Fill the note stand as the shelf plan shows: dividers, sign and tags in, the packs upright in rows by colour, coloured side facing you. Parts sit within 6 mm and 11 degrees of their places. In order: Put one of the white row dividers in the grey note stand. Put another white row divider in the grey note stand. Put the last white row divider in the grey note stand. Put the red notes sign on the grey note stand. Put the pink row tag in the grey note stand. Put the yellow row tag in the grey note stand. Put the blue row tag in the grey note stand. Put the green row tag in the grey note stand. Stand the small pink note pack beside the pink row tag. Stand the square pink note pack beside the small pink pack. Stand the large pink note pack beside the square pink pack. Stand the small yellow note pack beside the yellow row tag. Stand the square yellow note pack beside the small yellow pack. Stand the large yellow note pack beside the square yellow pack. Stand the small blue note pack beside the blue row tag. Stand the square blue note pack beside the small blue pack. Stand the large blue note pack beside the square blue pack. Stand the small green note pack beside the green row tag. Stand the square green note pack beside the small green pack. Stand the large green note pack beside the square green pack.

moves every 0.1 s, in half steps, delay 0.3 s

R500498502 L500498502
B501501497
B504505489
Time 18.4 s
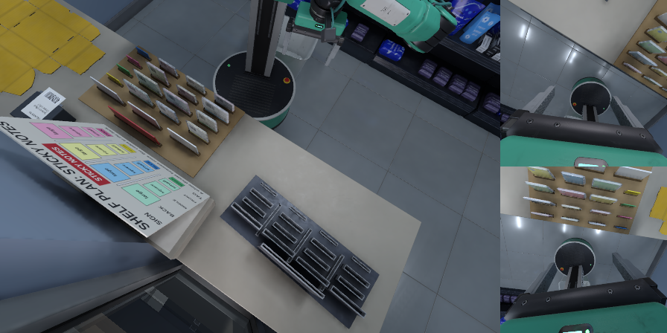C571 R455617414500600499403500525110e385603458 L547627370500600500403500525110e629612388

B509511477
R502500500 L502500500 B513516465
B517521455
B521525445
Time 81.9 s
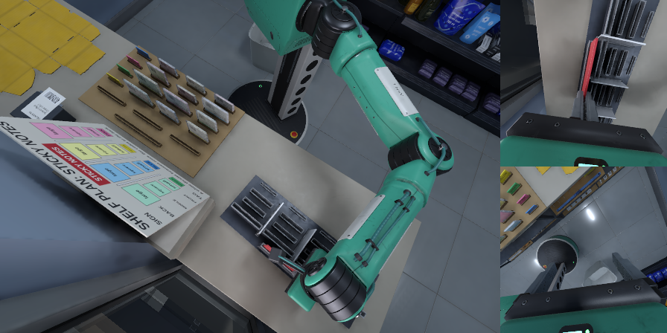C571 R413616496500600499449500586110e444604574 L539656231500600500564500577003e606619294

L502508504
L502510504
L502510502
L502506502
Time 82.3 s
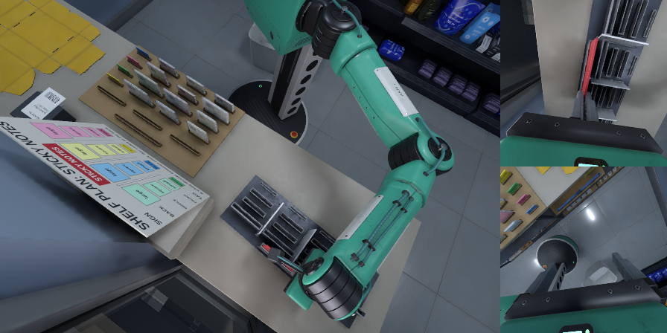C571 R413616496500600499449500586110e444604574 L539658231500600500564500577003e606619294

L500496502
hold
hold
L502498502
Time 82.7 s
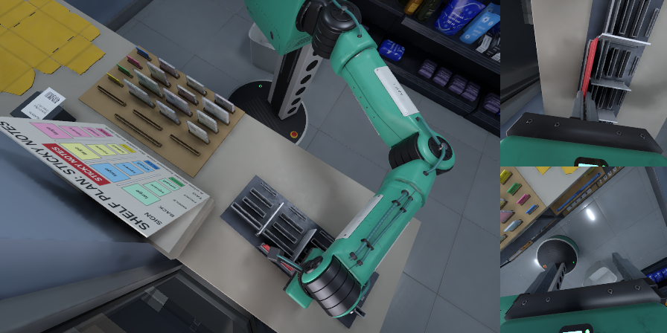C571 R413616497500600499449500586110e444604574 L539660231500600500564500577003e607619295

hold
hold
L502498502500500500514
L502498502500500500509
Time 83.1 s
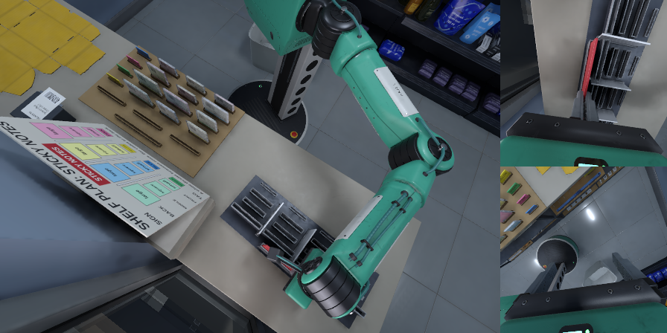C571 R413616496500600499449500586110e444604574 L539660231500600500564500577003e606619295

hold
hold
L500494502
L500480502
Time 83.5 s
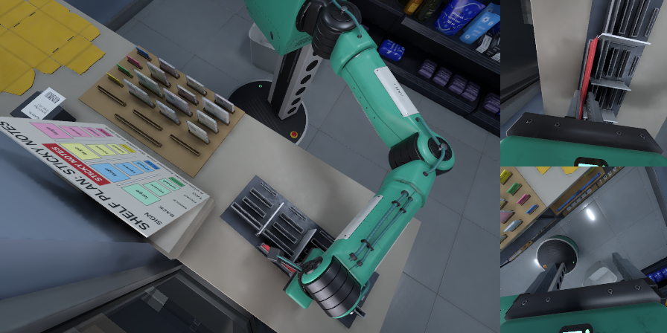C571 R413616496500600499449500586110e444604574 L539660231500600500564500577012e606619295

L498466504
L495454512
L484452527
L466464555
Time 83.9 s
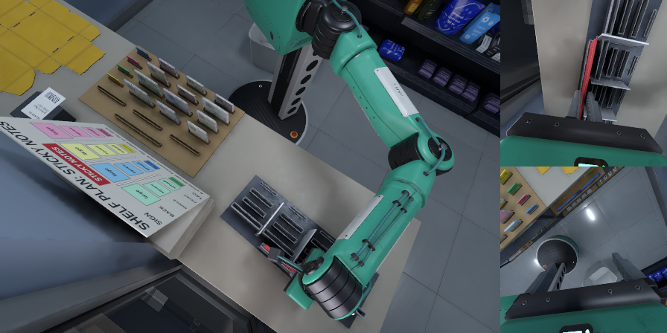C571 R413616496500600499449500586110e444604574 L539658231500600500564500577012e606619295

L452480580500500500507
L445492593
L440498597
L438500597
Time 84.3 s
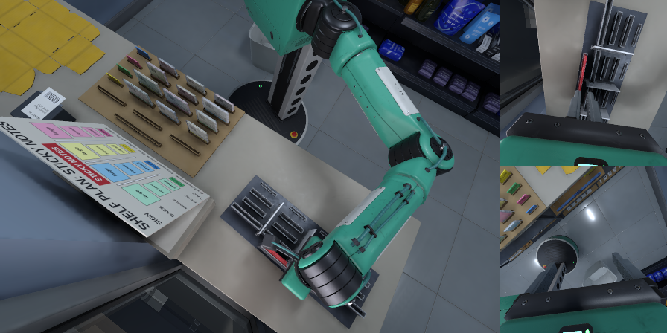C571 R413616496500600499449500586110e444604574 L534650239500600500564500577014e606619294

L437500595
L437502595
L438506597
Re500498500 L435508595502498500500e461498485
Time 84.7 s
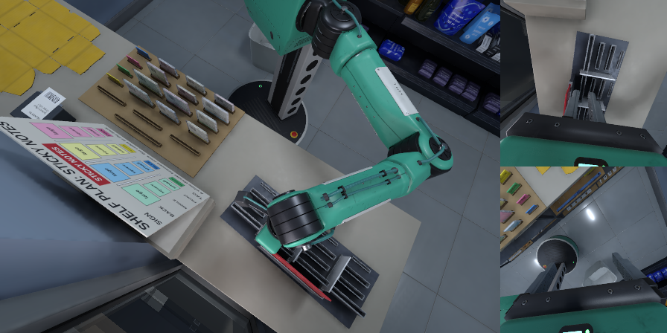C571 R413616496500600499449500586110e444604574 L522649259500600499564501577019e605619294

L435510595
L435510593502498500500
L435514593502498500500
L435512592500496502500
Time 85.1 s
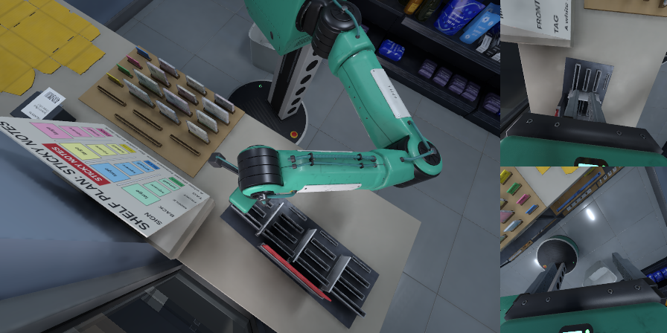C571 R413616496500600499449500586110e445604574 L508651279500600500563500577019e599619292

L435512592
L435512592502498500500e421502486
L435512592502498500500
L433512590500496500500
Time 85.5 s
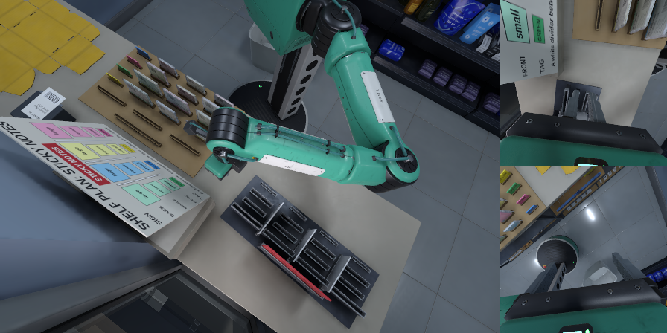C571 R413617496500600499449500586110e445604574 L494654298500600499562501579019e586621288

L433512590
L435512590502498502500
L433512590502498502500
L433512588500496500500
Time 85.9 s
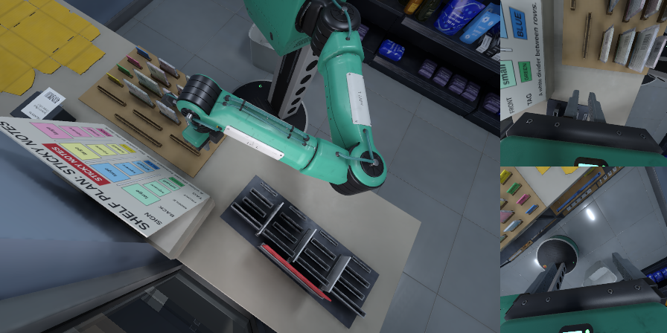C571 R413616497500600499449500586110e444604574 L480657318501600499560500580019e568621287

L433512588500496500500e395502522
L433512588
L433512588500498502500
L433512590
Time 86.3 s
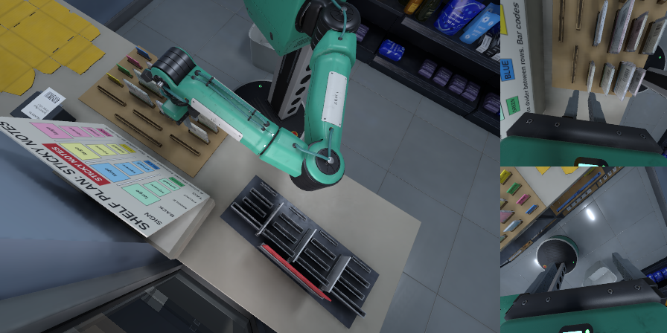C571 R413617497500600499449500586110e444604574 L465660337501600500558500581019e546623289

L433512588500498502500
L433512586
L433512586502498500500e406500560
L431510586
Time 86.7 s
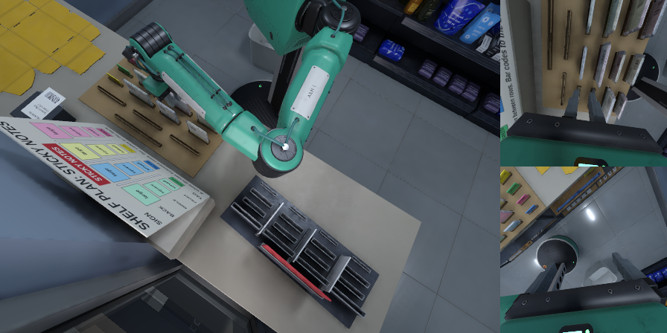C571 R413617497500600499449500586110e445604574 L450662356500600500557500582019e524624296

L431510586
L431512586
L433512586500500502500
L433512586
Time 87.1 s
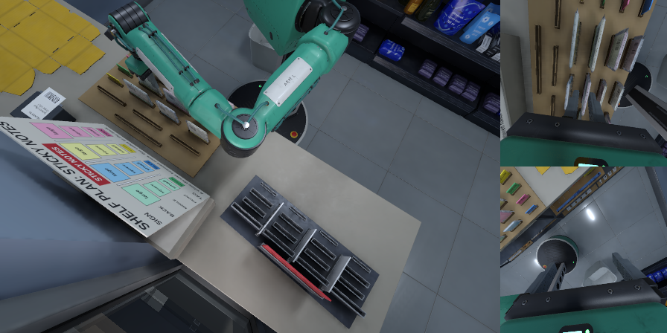C571 R413617497500600499449500586110e445604574 L435665374501600500556499583019e505625309

L431512584e435496586
L431512584
L431510584
L434514580
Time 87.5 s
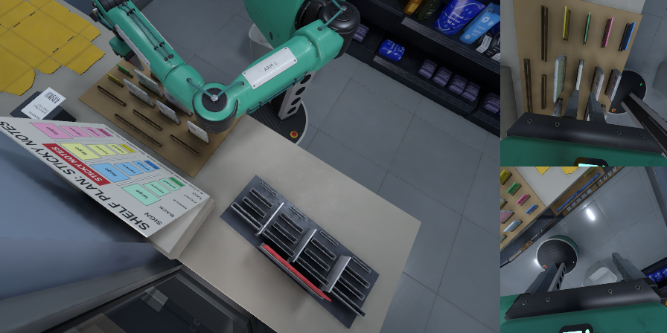C571 R413617497500600499449500586110e445604574 L420668393501600500556499583019e488626326

L442516571
L456514554
L471510534
L487504515
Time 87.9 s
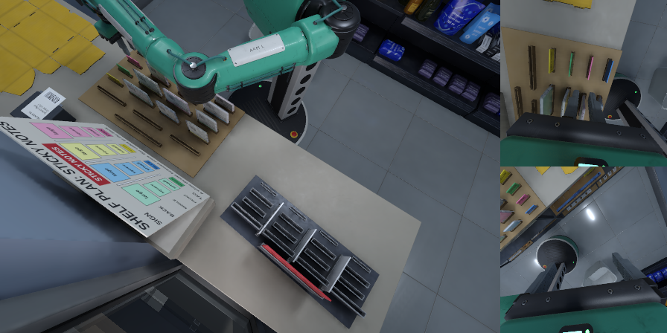C571 R413617497500600499449501586110e445604574 L406671411501600500556499583019e476625346

L498500502
L502498498500500502500
hold
hold
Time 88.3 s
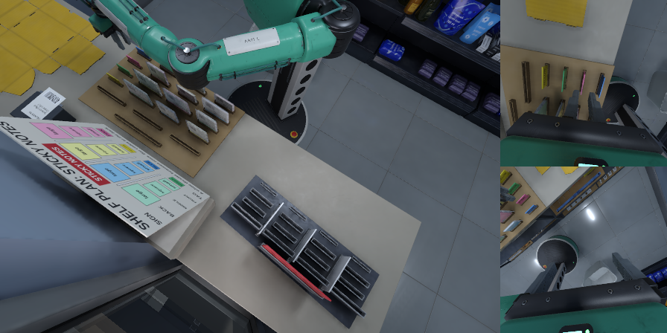C571 R413617497500600499449501586110e444603574 L400674417501600500556500583019e472626357

hold
L506498498
hold
hold
L504498498
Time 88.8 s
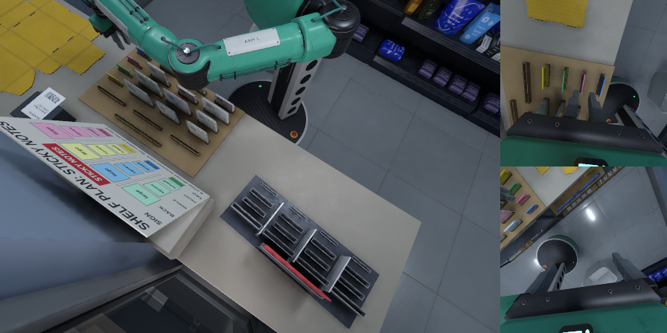C571 R413617497500600499449501586110e445603574 L400674417500600500556500583019e472626357

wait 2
L502514498e498500504
L502532498
L502548498
L502556500
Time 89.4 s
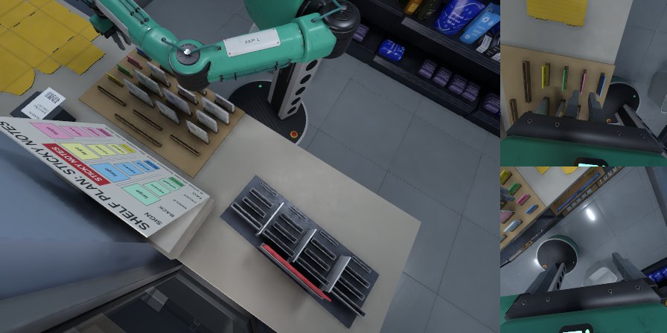C571 R413617497500600499449501586110e445603574 L400674417500600500556500583019e472626356

L504556500500502500500
L502544500
L504532500
L504522500
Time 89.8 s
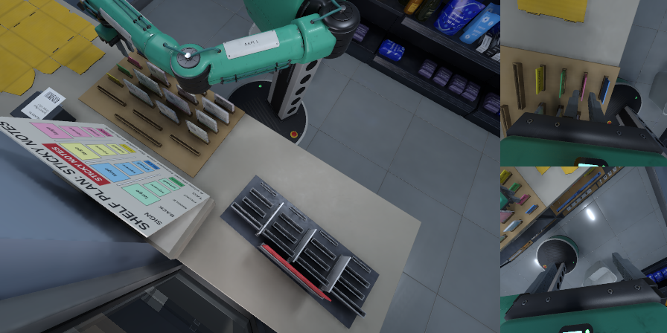C571 R413617497500600499449501586110e445604574 L400683417500600500556500583019e472631357

L502512500
hold
hold
L504498500500500500481
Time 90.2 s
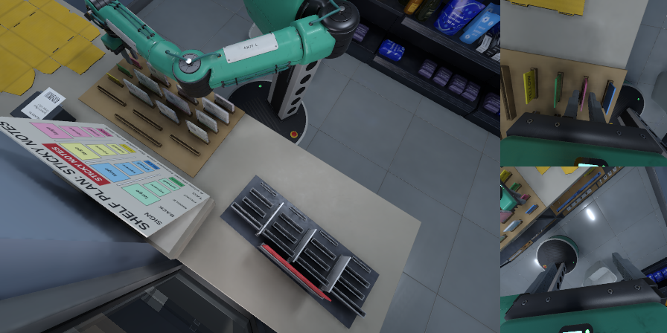C571 R413617497500600499449501586110e445604574 L400691417500600500557500582019e473635357

hold
hold
hold
hold
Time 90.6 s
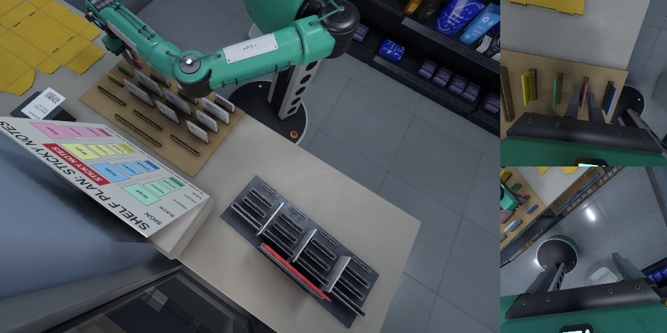C571 R413617497500600499449501586110e445604574 L400692417500600500557500582006e473635357

hold
L502482498
L504464498
L508442495
L515428489e501460484
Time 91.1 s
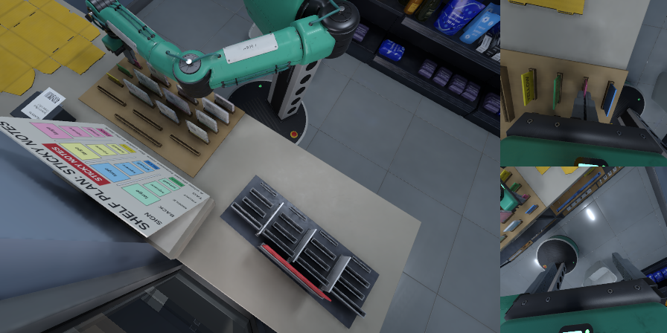C571 R413617497500600499449501586110e445604574 L400692417500600500557500582002e473635357

L524412476
L537408467
L545428458
L550452454
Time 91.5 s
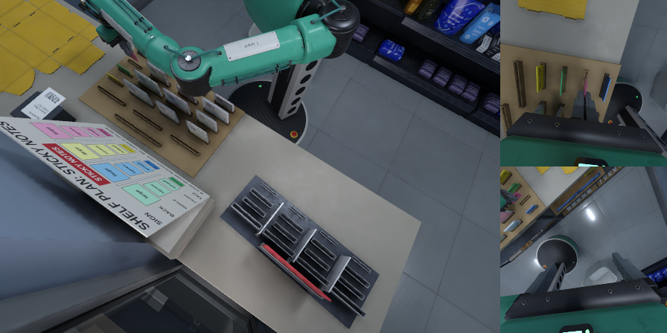C571 R413617497500600499449501586110e445603574 L402679415500600500557500582002e473630355

L564476443
L575492430e549500414
L584500421
L586500421
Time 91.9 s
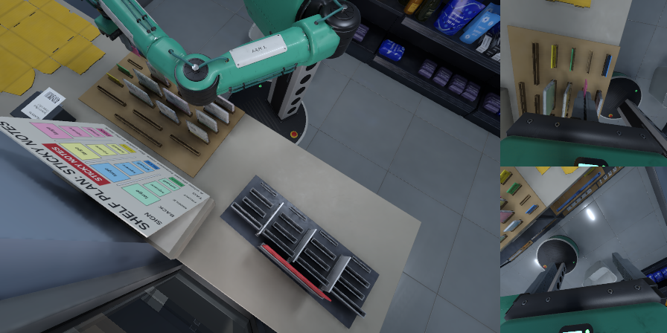C571 R413617497500600499449501586110e445603574 L411666406500600500557500582002e477623343

L586498421500502498500
L586500421
L586500421500504500500
L586500421
